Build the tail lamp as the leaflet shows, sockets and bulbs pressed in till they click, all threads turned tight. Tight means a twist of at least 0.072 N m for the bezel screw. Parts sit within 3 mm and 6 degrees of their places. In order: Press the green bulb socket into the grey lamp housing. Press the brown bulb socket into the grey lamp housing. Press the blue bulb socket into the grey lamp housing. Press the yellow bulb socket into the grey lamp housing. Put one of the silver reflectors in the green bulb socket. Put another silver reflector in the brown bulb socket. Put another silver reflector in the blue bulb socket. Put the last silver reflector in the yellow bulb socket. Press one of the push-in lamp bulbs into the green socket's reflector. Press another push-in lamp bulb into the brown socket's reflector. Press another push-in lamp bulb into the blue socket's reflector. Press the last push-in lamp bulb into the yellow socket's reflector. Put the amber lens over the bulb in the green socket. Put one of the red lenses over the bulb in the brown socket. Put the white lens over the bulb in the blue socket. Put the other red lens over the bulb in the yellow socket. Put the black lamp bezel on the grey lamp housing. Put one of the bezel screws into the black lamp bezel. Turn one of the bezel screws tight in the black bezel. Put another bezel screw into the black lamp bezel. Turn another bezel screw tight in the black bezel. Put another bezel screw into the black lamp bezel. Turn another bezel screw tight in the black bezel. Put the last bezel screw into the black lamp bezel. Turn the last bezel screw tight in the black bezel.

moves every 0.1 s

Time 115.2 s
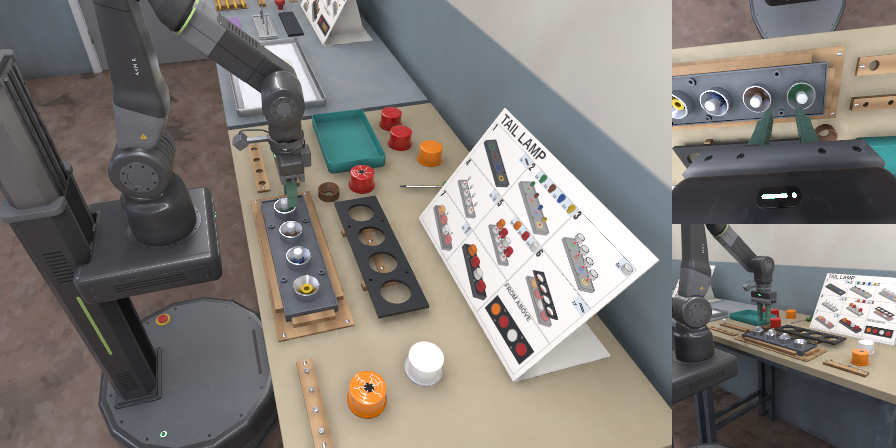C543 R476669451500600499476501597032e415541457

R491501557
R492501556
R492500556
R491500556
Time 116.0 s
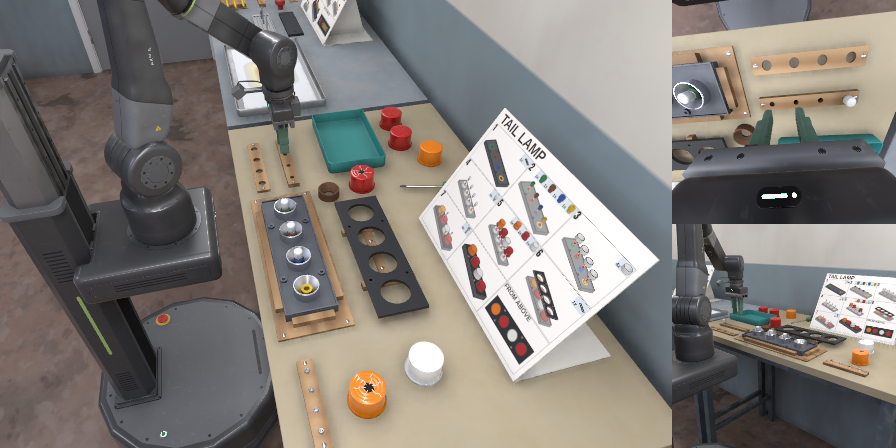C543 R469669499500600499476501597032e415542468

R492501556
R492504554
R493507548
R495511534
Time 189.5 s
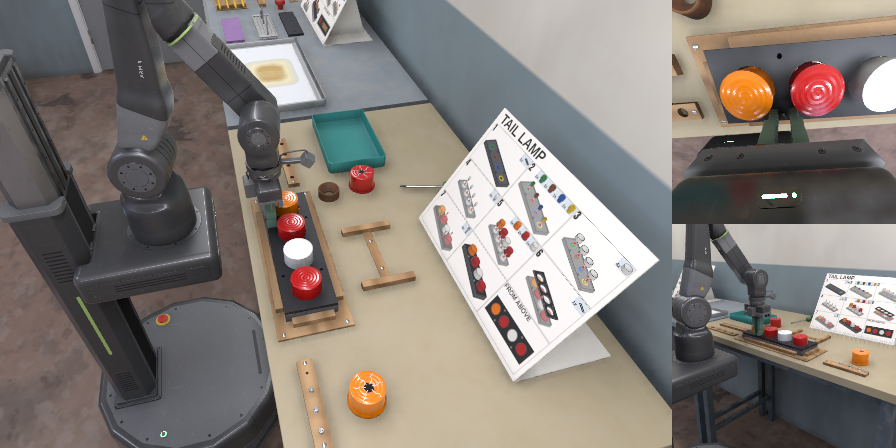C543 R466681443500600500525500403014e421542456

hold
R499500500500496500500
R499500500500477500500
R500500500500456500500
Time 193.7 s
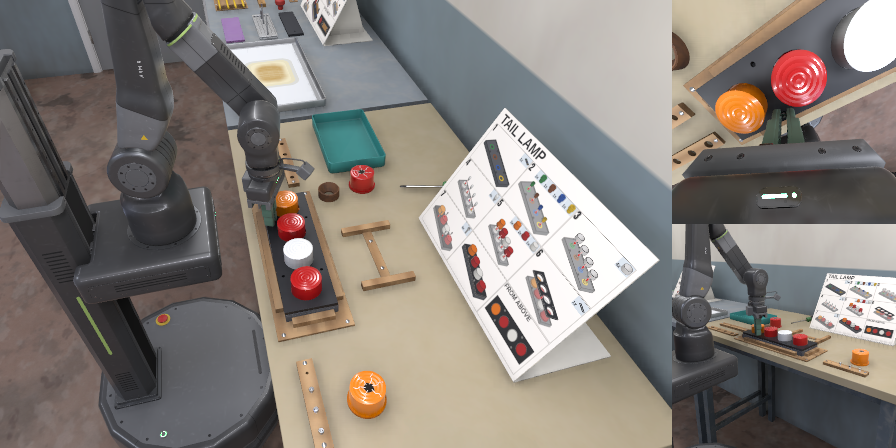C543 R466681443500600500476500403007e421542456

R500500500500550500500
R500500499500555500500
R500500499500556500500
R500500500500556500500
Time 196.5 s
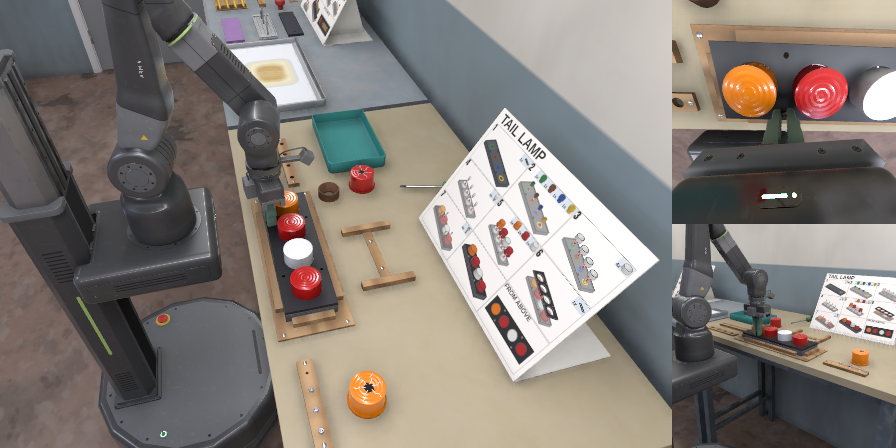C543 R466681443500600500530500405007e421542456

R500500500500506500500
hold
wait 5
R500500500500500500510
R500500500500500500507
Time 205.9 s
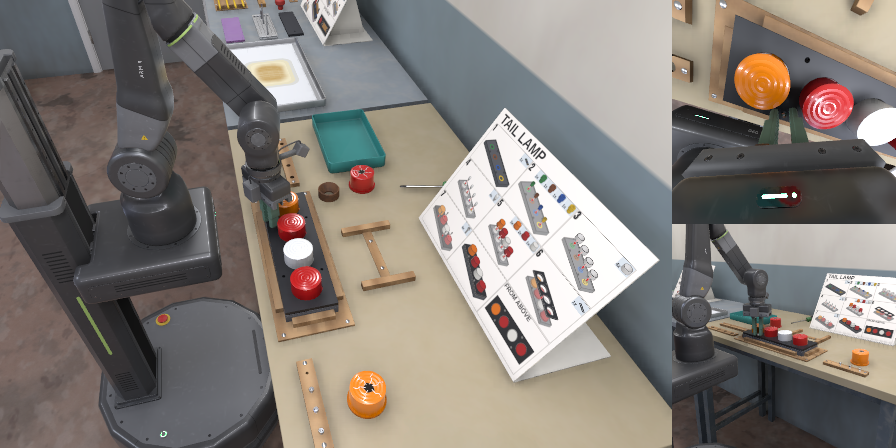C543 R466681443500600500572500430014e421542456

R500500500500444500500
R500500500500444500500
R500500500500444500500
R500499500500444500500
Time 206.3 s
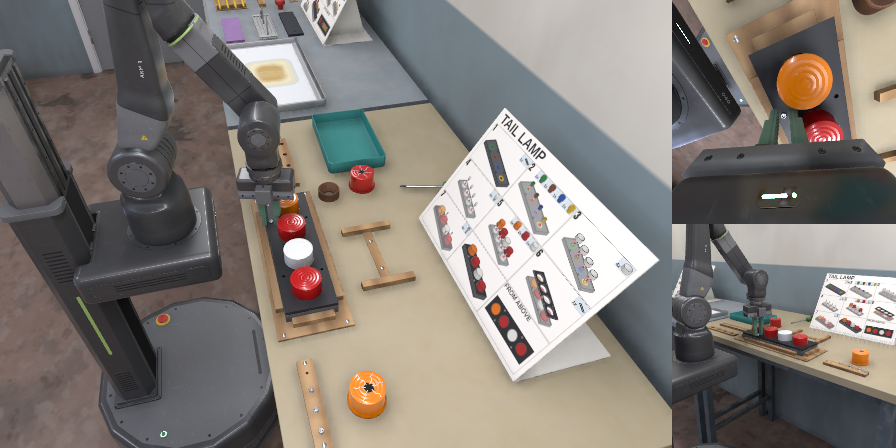C543 R466681443500600500600500507014e422542456

R499499500499444500500
R499500500499444500500
R500500500500444500500
R500500500500444500500
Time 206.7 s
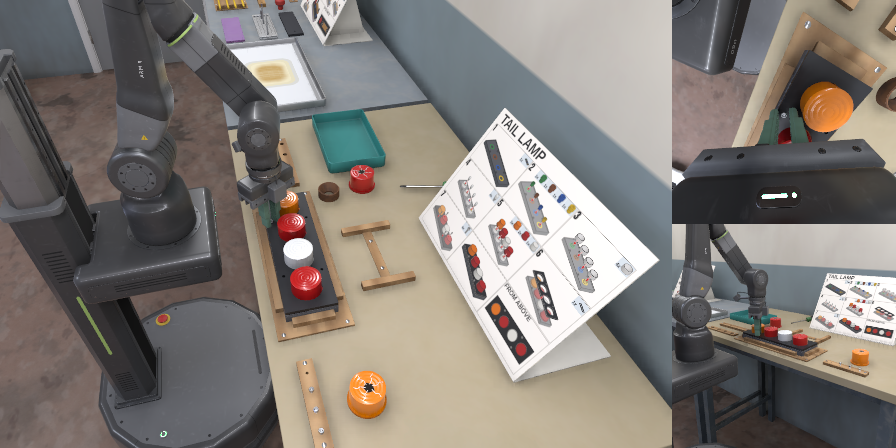C543 R466681442501600500562500578014e421542456

R500500500500444500500
R500500501500444500500
R500500500500444500500
R499500500499444500500
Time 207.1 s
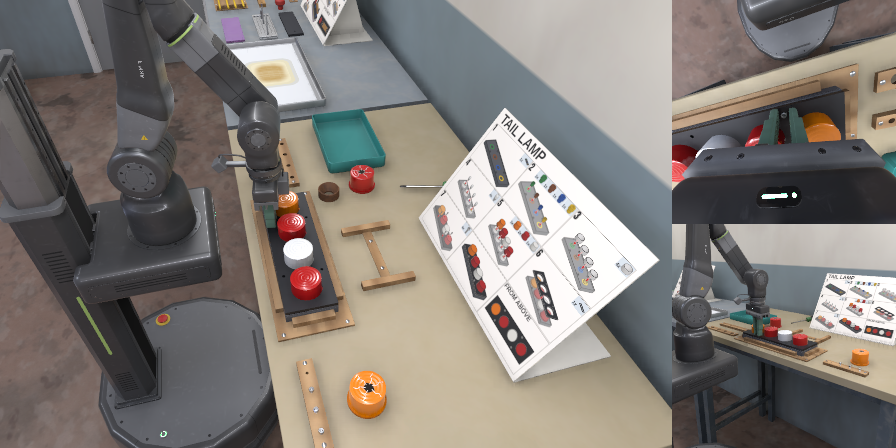C543 R466681442501600500483500599014e422542456

R499499500499444500500
R500499501500444500500
R500500500500444500500
R500500500500444500500
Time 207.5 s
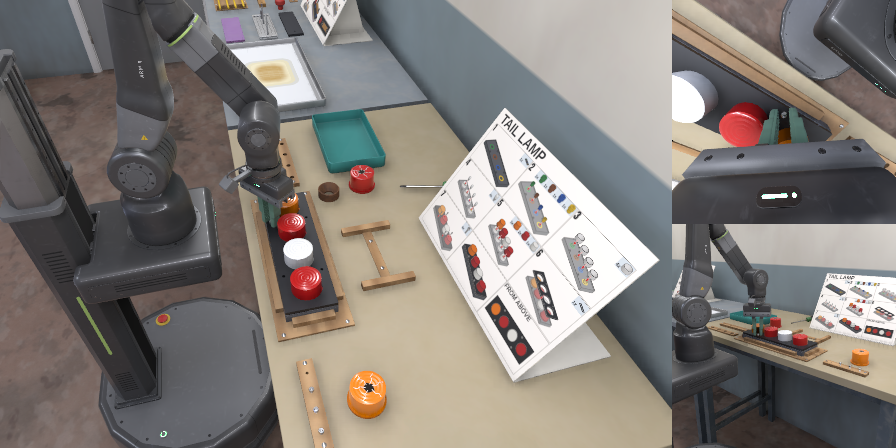C543 R466681443500600500416500554014e421542456

R500500500499444500500
R500500500499444500500
R499500500500444500500
R499500500500444500500
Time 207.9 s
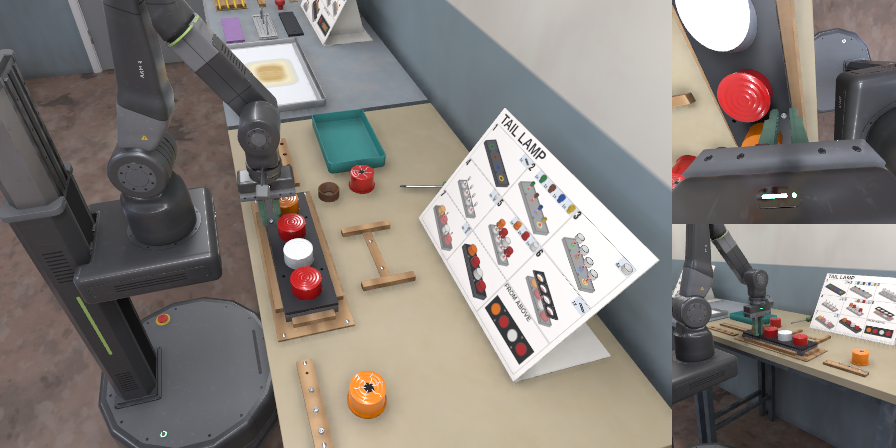C543 R466681442500600500404500473014e422542456

R500499500500444500500
R500499500500444500500
R500500500500444500500
R500500500500444500500
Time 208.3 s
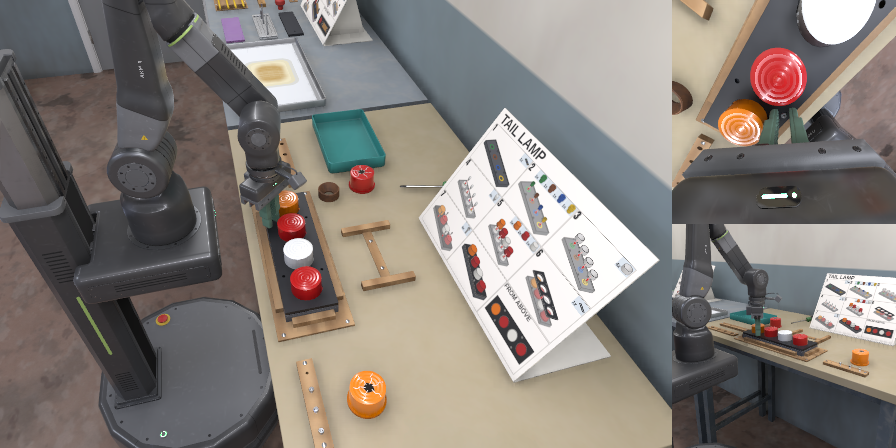C543 R466681442500600500455500410014e422542456

R500500501500456500500
R500500501500479500500
R499500500
R499500500500500500500
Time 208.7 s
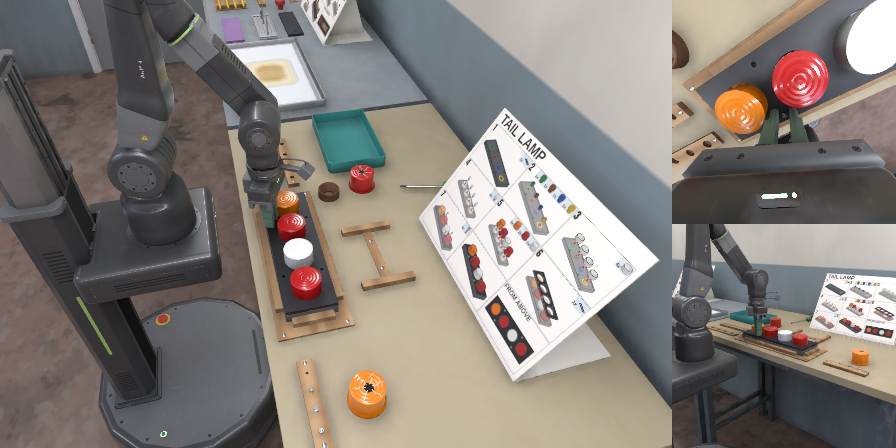C543 R466681443500600500483500401014e422542456

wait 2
R500499500500500500485
hold
R500500500
hold
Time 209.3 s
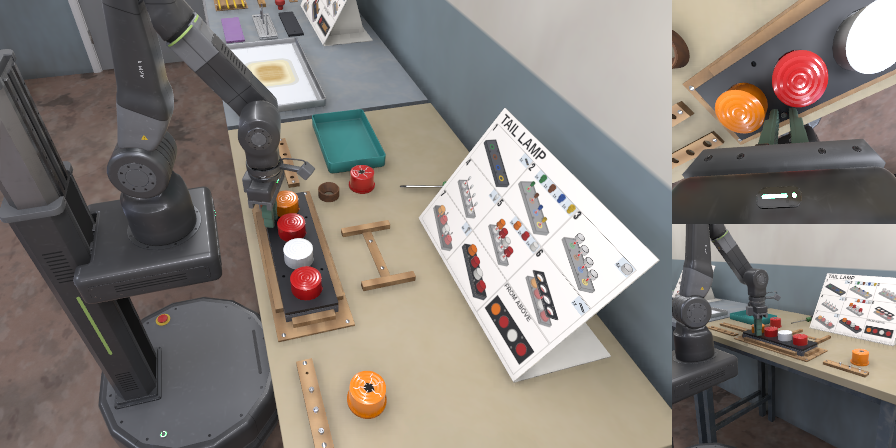C543 R466681443500600500483500401010e422542456

hold
hold
R500500500500504500500
R500500500500523500500
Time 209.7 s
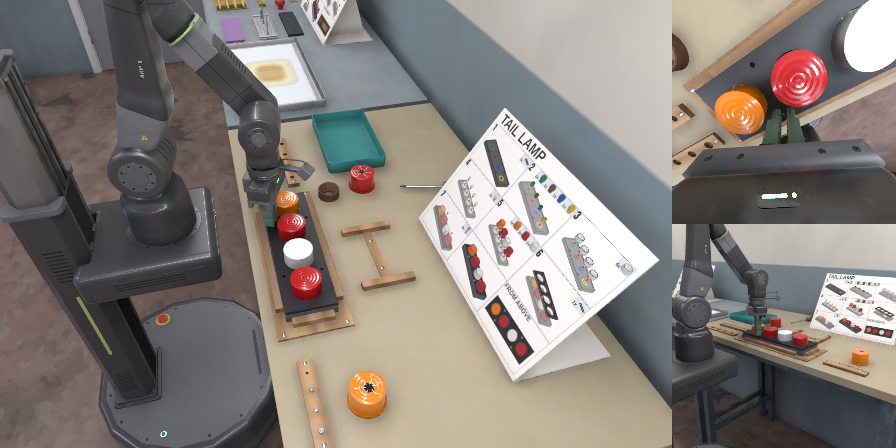C543 R466681443500600500477500403007e422542456

R500500500500544499500
R500500500500554499500
R500500500500555500500
R500500501500556500500
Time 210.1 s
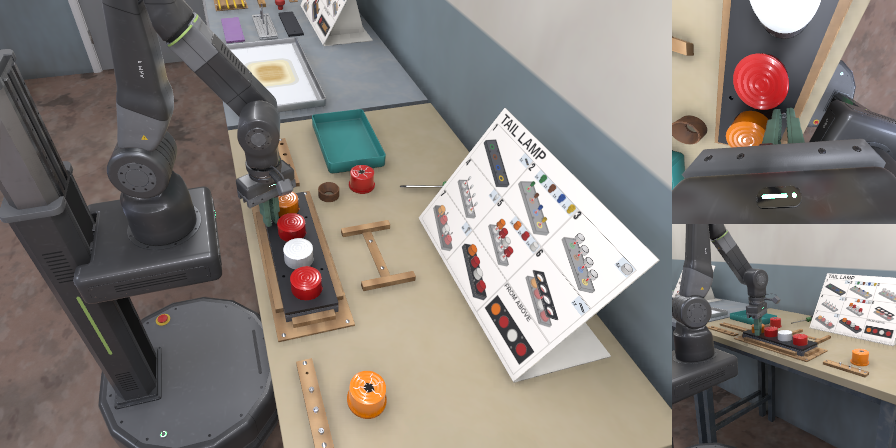C543 R466681443500600500415500448007e421542456

R500500501500556500500
R500500501501556500500
R500500500501556500500
R500500500500556500500
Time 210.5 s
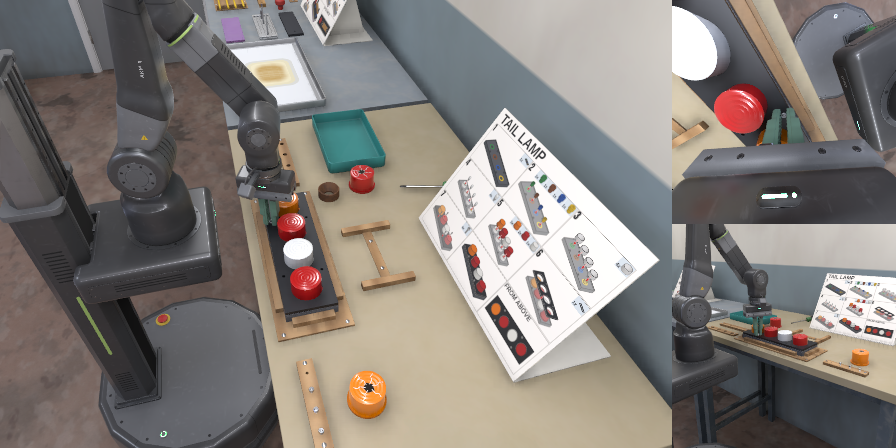C543 R466681443500600500404500529007e422542456

R500500500500556500500
R501500500500556500500
R501500500500556500500
R501500500500556500500
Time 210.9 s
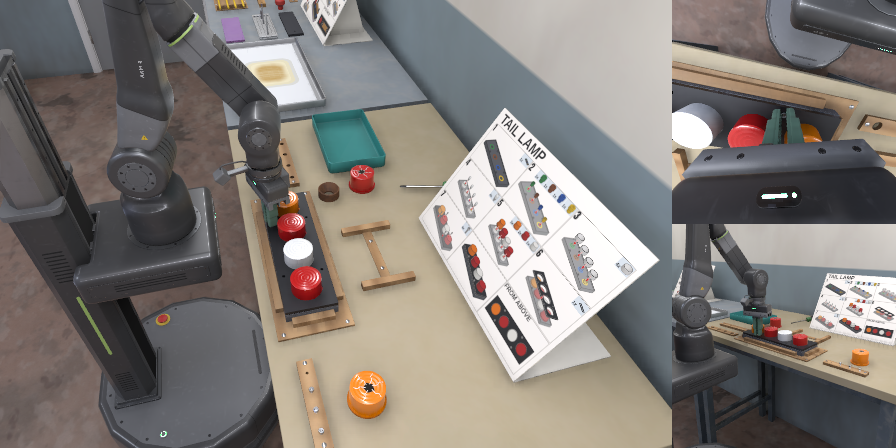C543 R466681443500600500457500590007e422542456

R501500500500556500500
R501500500500556499500
R501500500500556499500
R501500500500556499500
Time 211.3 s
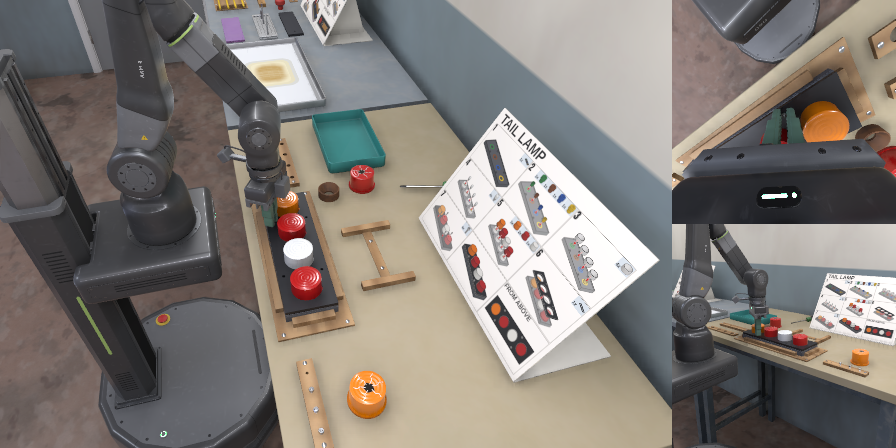C543 R466681443500600500538500592007e422542456

R501500500500556500500
R500500500500556500500
R500500500500556499500
R500500500500556499500
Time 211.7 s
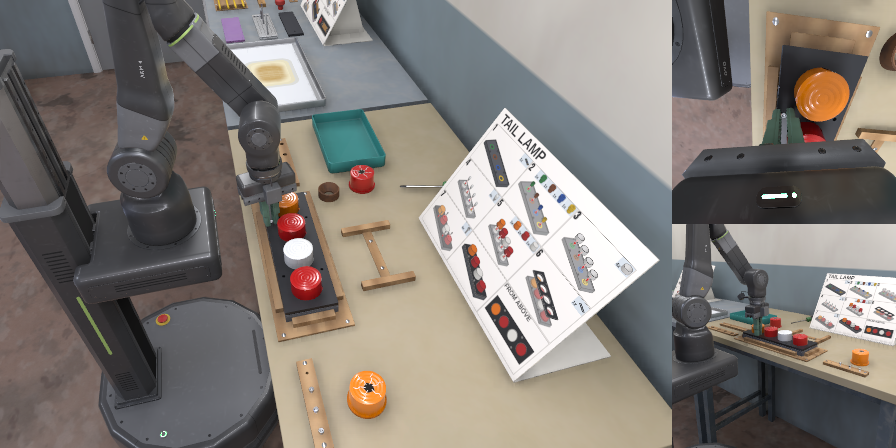C543 R466681443500600500594500534007e422542456

R500500500500556499500
R500501500500556500500
R500501500500556500500
R500501500500556499500
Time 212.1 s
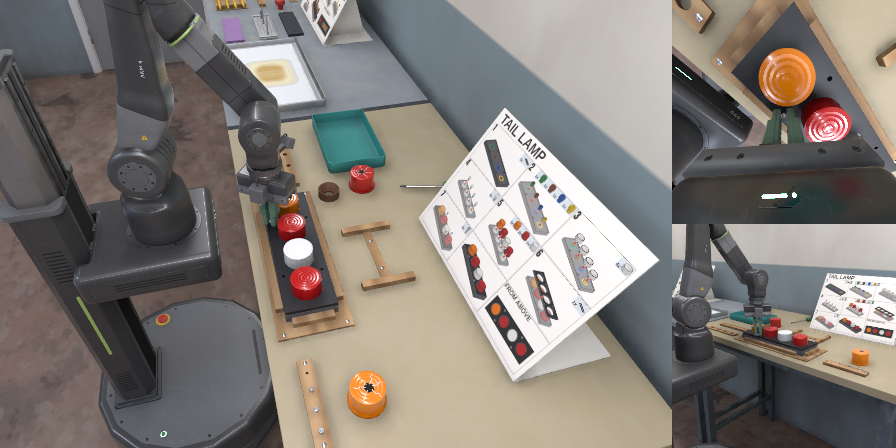C543 R466681443500600500588500452007e422542456

R500501500500556499500
R500501500500556500500
R500501500500552500500
R500501500500533500500
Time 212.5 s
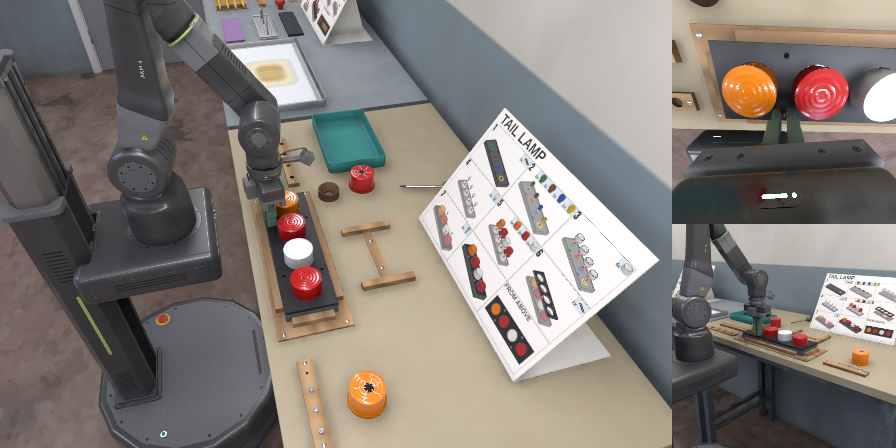C543 R466681443500600500530500405007e422542456

hold
hold
hold
R500501500500500500510
R500501500500500500507
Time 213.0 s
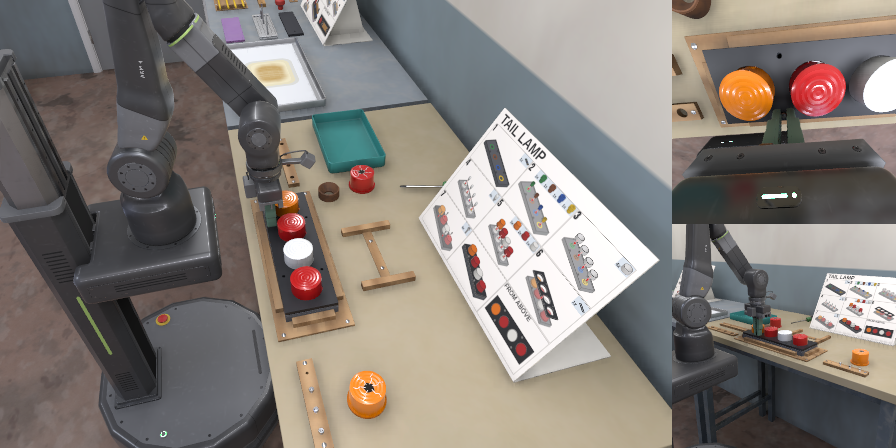C543 R466681443500600500525500403007e422542456

hold
hold
hold
hold
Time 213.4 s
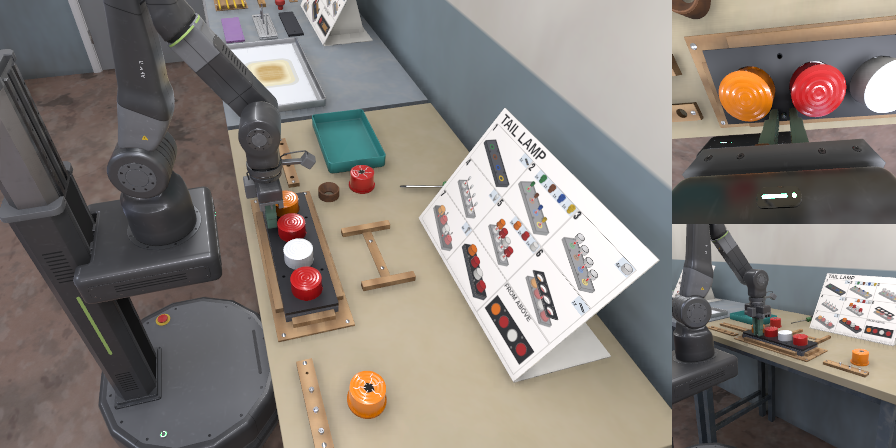C543 R466681443500600500525500403014e422542456

R499500500500487500500
R499499500500465500500
R500499500500449500500
R500499500500444500500
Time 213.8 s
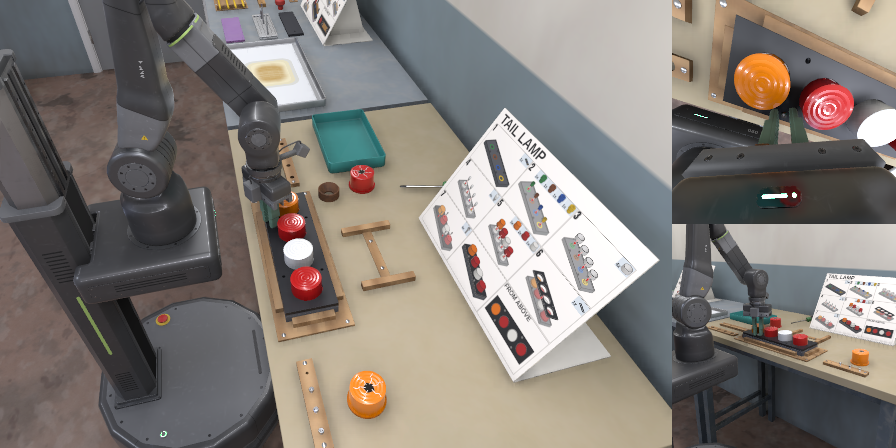C543 R466681442500600500572500431014e422542456

R500500500500444500500
R500500500500444500500
R500500500500444500500
R499500500500444500500
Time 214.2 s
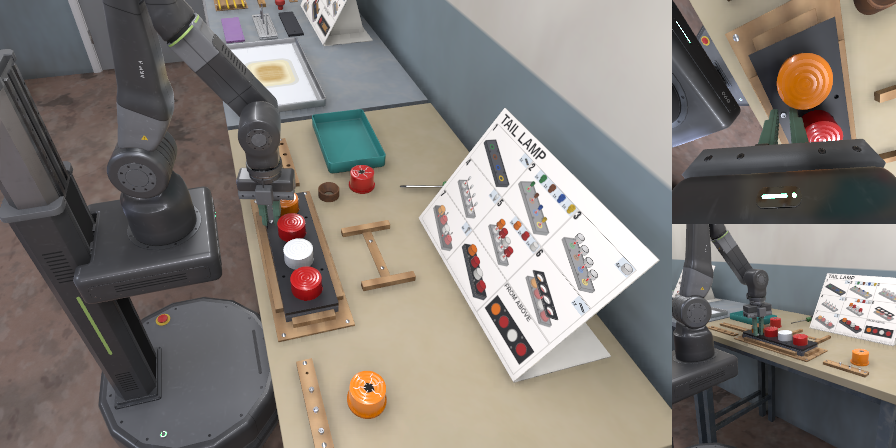C543 R466681442500600500600500507014e422542456

R499500500500444500500
R500500501500444500500
R500499501500444500500
R500499500500444500500
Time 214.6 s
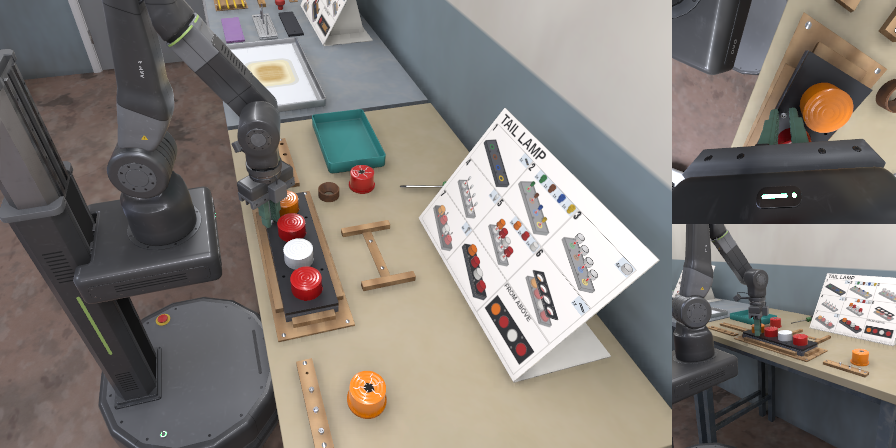C543 R466681443500600500561500579014e422542456

R500500500500444500500
R500500500500444500500
R500500500499444500500
R499500500499444500500
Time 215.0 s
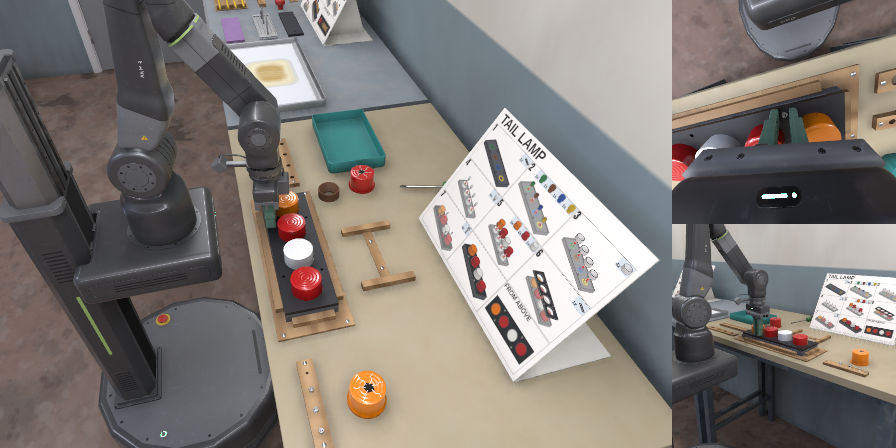C543 R466681442500600500482500598014e422542456

R499500500500444500500
R500500500500444500500
R500500500500444500500
R500500501500444500500
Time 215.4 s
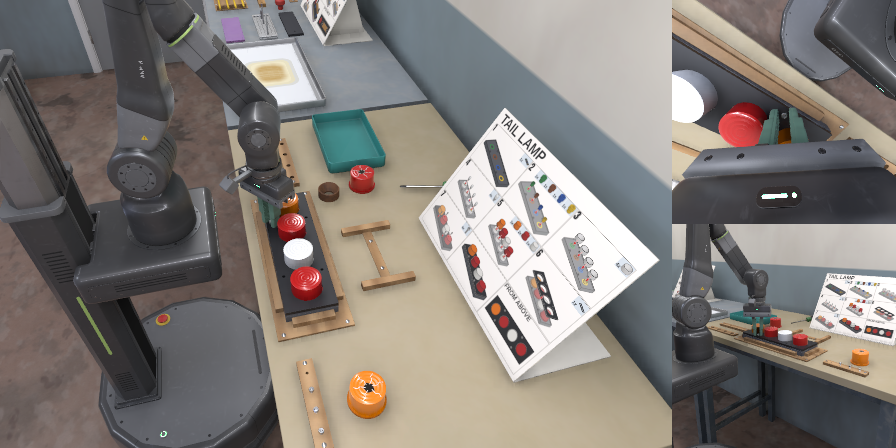C543 R466681442500600500415500553014e422542456

R500499500500444500500
R500500500500444500500
R499500500500444500500
R499500500499444500500
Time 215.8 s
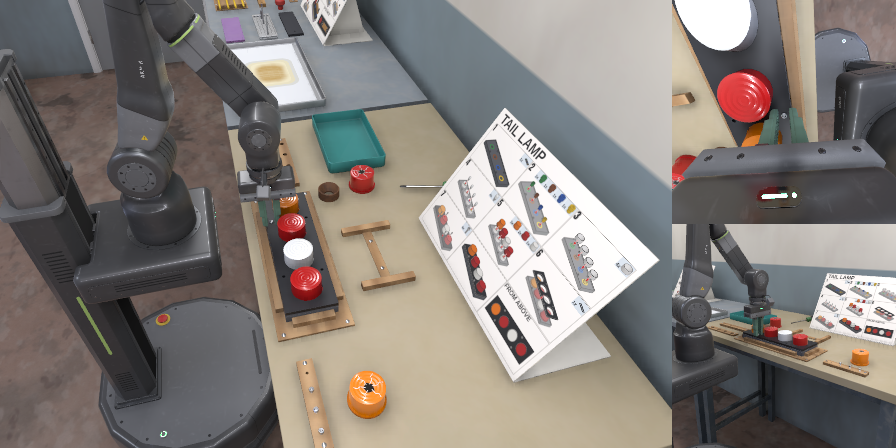C543 R466681442500600500404500472014e422542456

R500500500499444499500
R500500500500444500500
R500500500500444500500
R500500500500444500500
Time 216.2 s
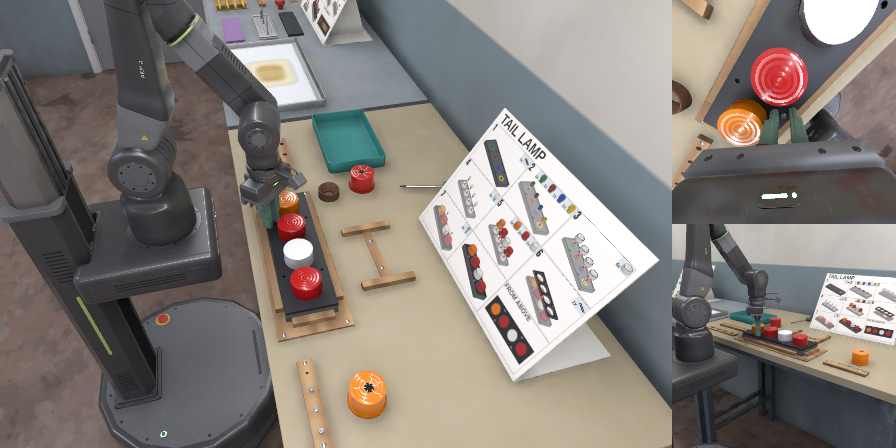C543 R466681442500600500456500410014e422542456

R499500501500456500500
R500500500500479500500
R500500500500495500500
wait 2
R500500500500500500485
hold
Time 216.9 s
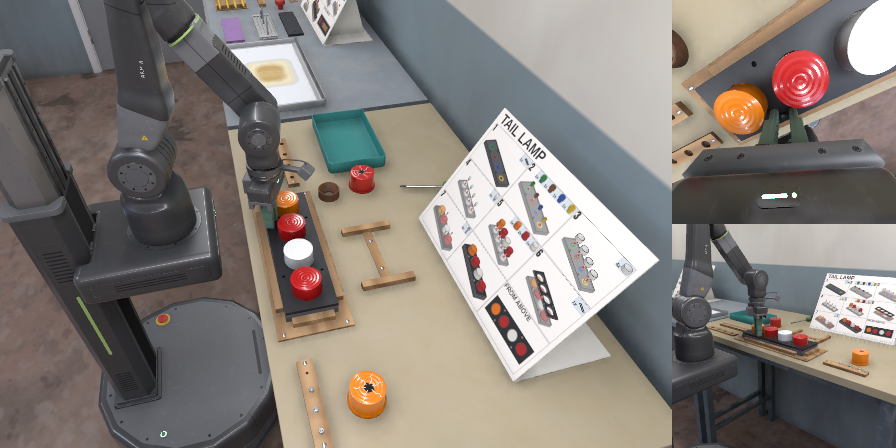C543 R466681442500600500484500401014e422542456

hold
hold
hold
hold
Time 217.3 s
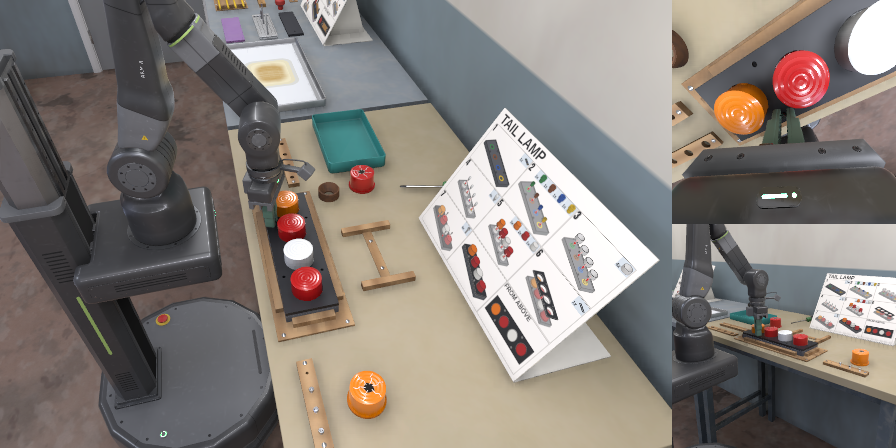C543 R466681442500600500484500401007e422542456

R499500500500512500500
R499500500500535500500
R499500500500551500500
R500500501500555500500
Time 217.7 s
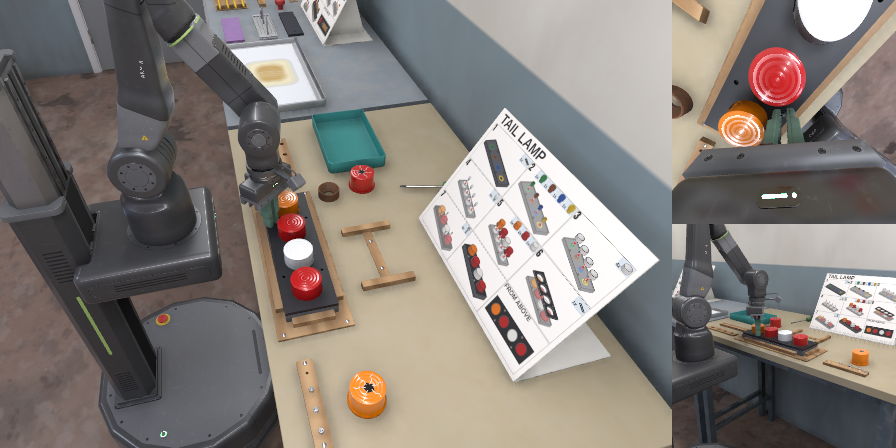C543 R466681442500600500435500424007e422542456

R500500501500556500500
R500500500500556500500
R500500500500556500500
R500500500500556500500
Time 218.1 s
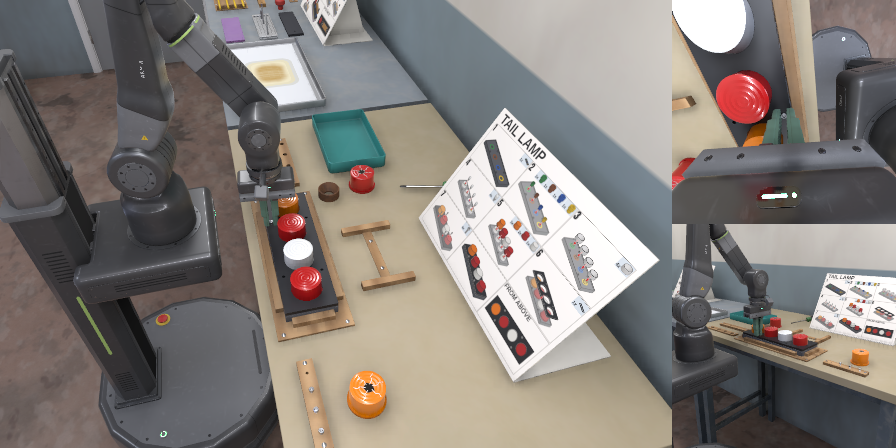C543 R466681442500600500400500497007e422542456

R500500500500556500500
R500500500500556500500
R500500500500557500500
R500500500500557500500
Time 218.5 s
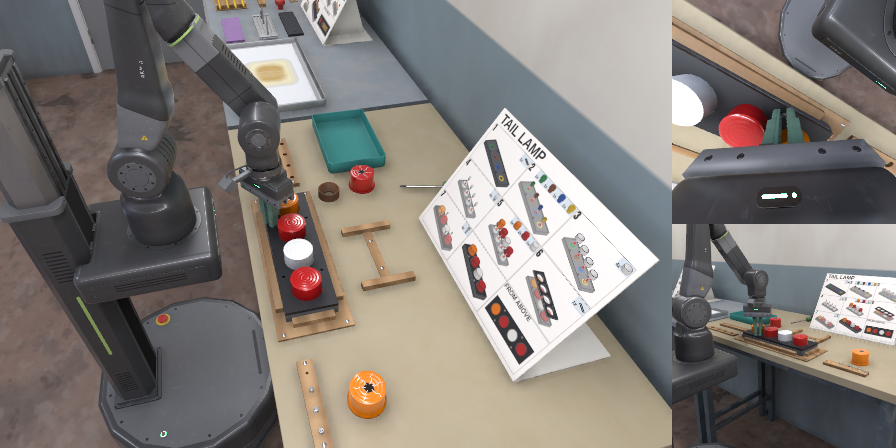C543 R466681442500600500431500572007e422542456

R500500500500556500500
R500500500500556500500
R500500500500556500500
R500500500500556500500
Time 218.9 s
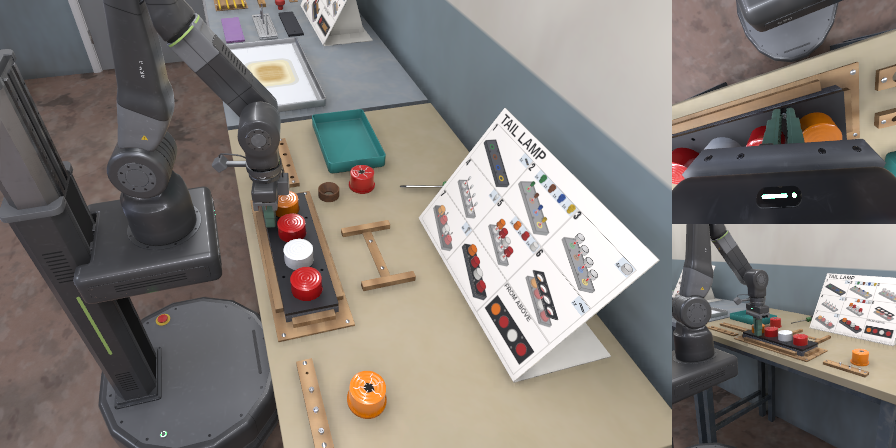C543 R466681442500600500507500600007e422542456

R500500500500556500500
R500500500500556500500
R500500500500556500500
R500500500500557500500
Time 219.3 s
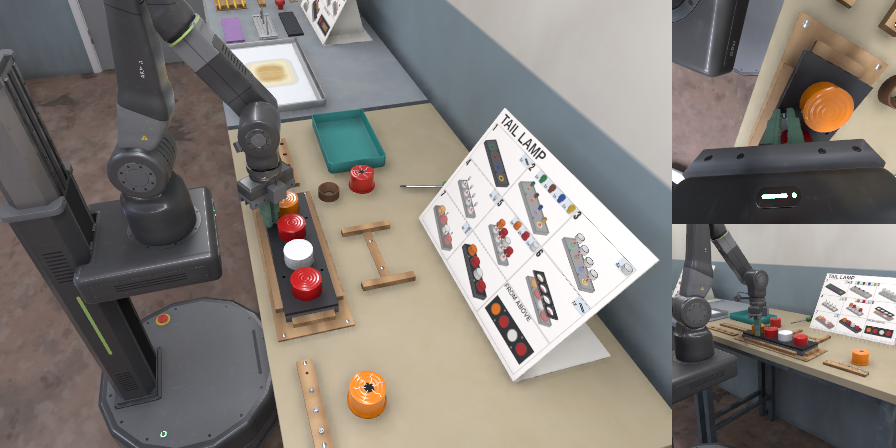C543 R466681442500600500579500562007e422542456

R500500500500557500500
R500500500500556500500
R500500500500556500500
R500500500500556500500
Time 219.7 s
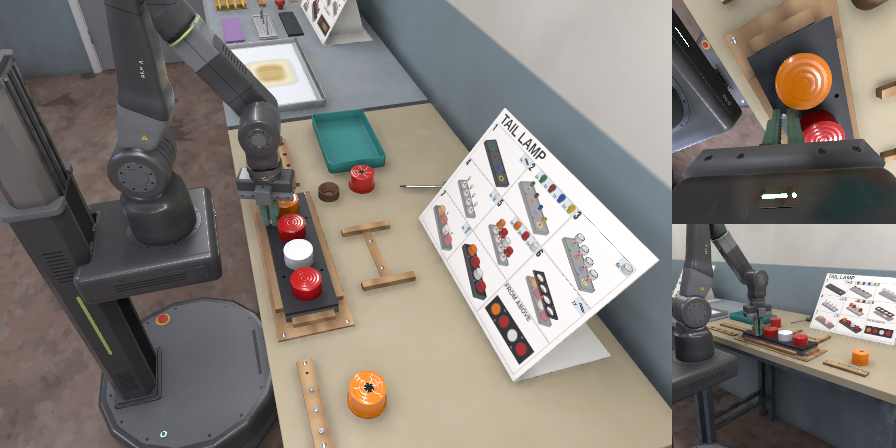C543 R466681442500600500598500482007e422542456

R500500500500556500500
R500500500500556500500
R499500500500556500500
R499500500500557500500
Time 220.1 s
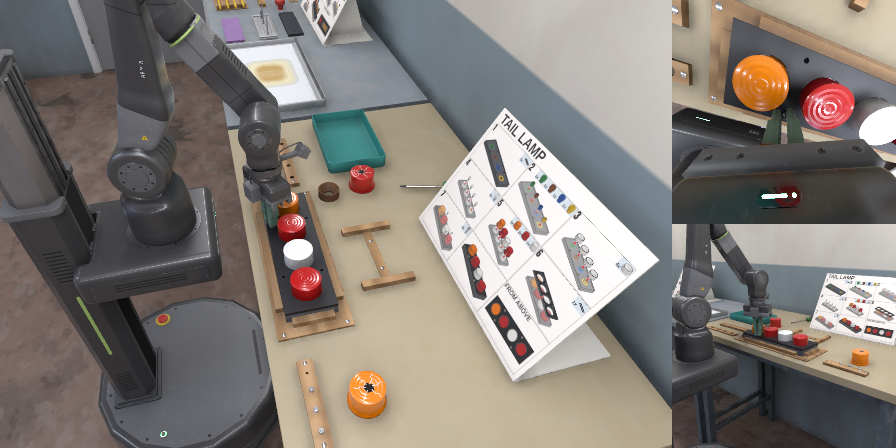C543 R466681442500600500553500415007e422542456

R499500500500544500500
R499500500500521500500
R500500501500506500500
hold
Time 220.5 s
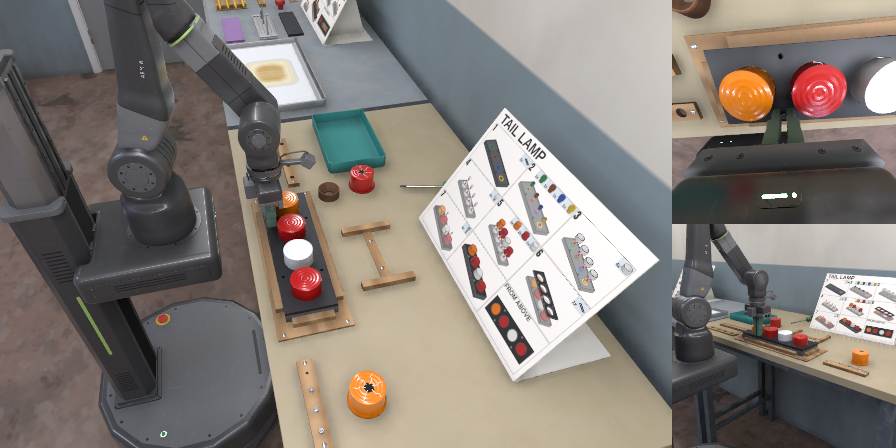C543 R466681442500600500525500403007e422542456

hold
hold
R500500500500499500510
R500500500500499500507
hold
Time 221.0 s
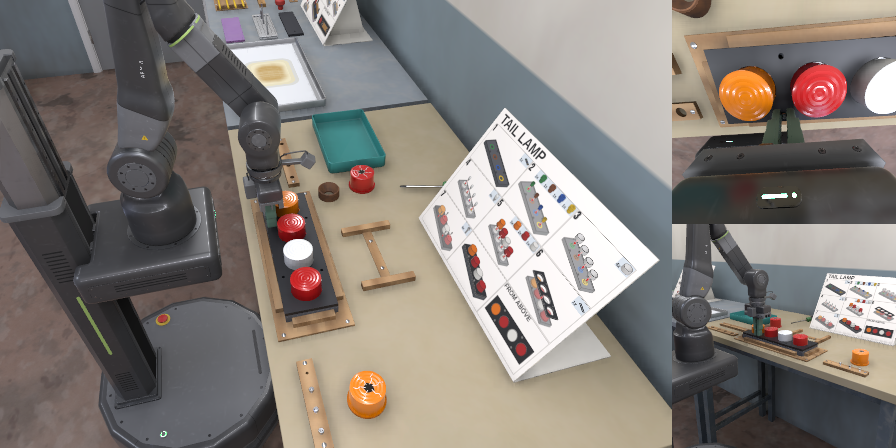C543 R466681442500600500526500403008e422542456

hold
hold
hold
R499499501500488500500
R499499501500466500500
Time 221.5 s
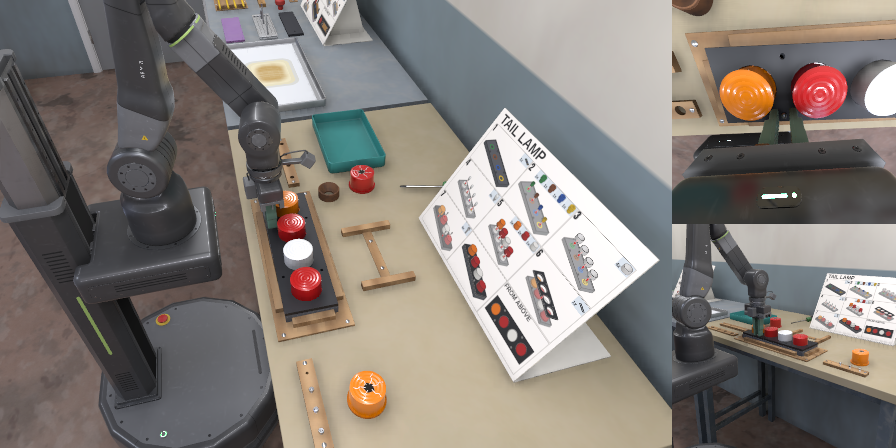C543 R466681443500600500533500406014e422542456

R500500500500450500500
R500500500500445500500
R500499500500444500500
R499499500500444500500
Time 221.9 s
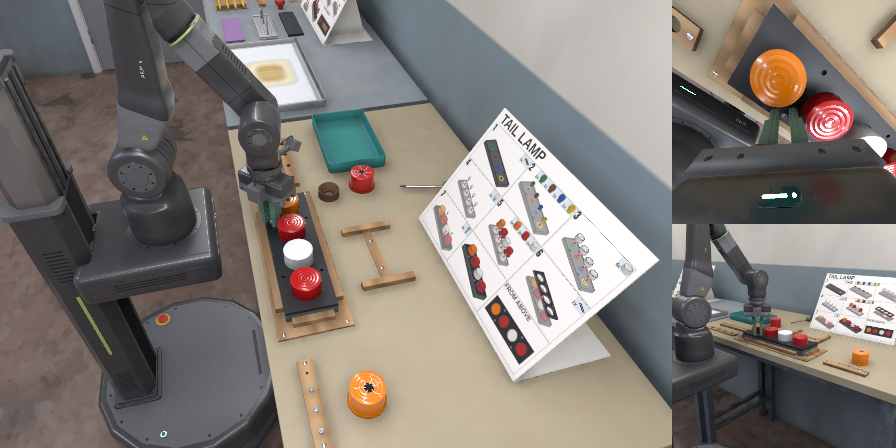C543 R466681443500600500590500456014e422542456

R500499500500444500500
R500500500500444500500
R500500500500444500500
R499500500500444500500
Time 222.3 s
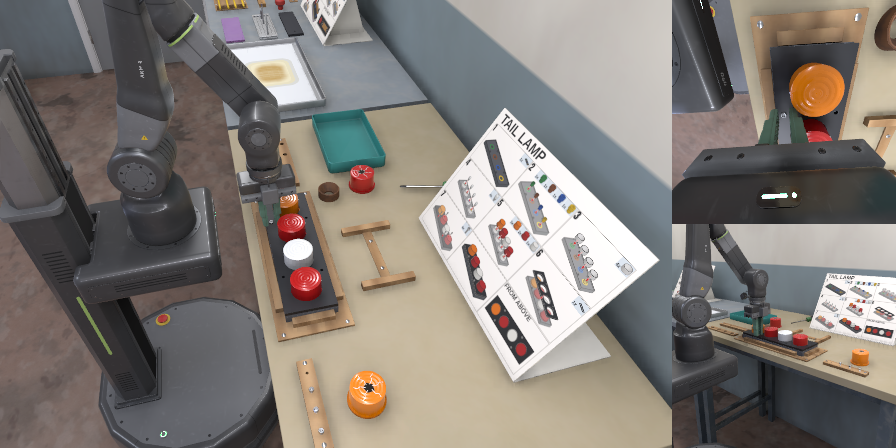C543 R466681442500600500593500537014e422542456

R500500500500444500500
R500500500500444500500
R500500500500444500500
R499499500500444500500
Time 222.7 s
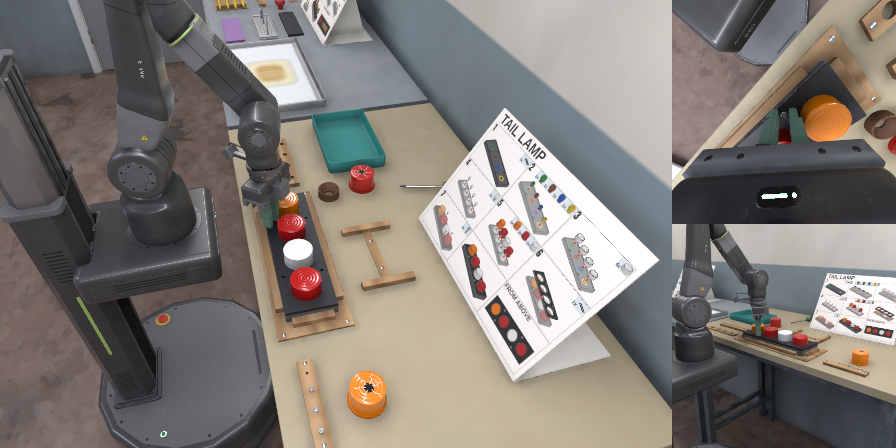C543 R466681442500600500534500594014e422542456

R499499500500444500500
R500500501499443500500
R500500501499443500500
R500500500500444500500
